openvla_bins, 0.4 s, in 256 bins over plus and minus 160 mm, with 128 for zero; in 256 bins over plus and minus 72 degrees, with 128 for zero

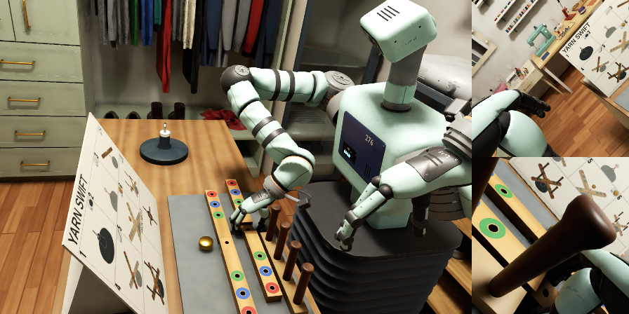R 32 182 911, -13 86 50, -96 2 -28, 40, tips 12 13 105, 17 66 105, 4 66 105. L 165 86 406, -13 86 50, 96 -1 27, 81, tips 13 10 103, 18 -89 104, 3 -90 105. Base. Camera 626, 13 -86 -50

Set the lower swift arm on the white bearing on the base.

128 129 128 128 128 128 64 128 132 128 129 123 128 128 124 128 128 128 128 128 128 128 255 128 128 128 128 128 128 128 128 128 128 128 128
